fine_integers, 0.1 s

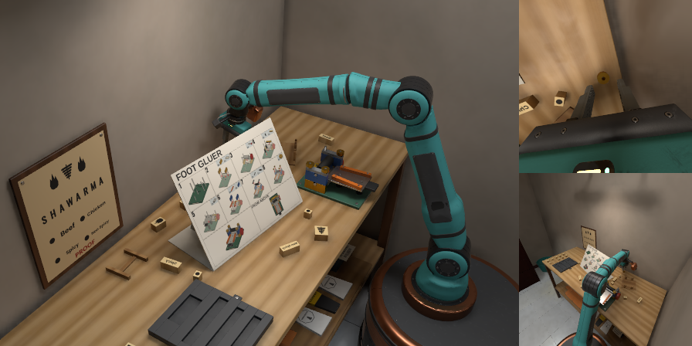R 862 149 65, 19 -2 -98, 98 -8 19, 42. Base. Camera -43 1501 1110, 41 -70 -58, -86 -51 2
86235,14937,6489,21984,20289,1993,4170,0,0,0

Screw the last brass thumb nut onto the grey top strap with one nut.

86381,15031,5906,21980,20164,2052,4170,4,7,0
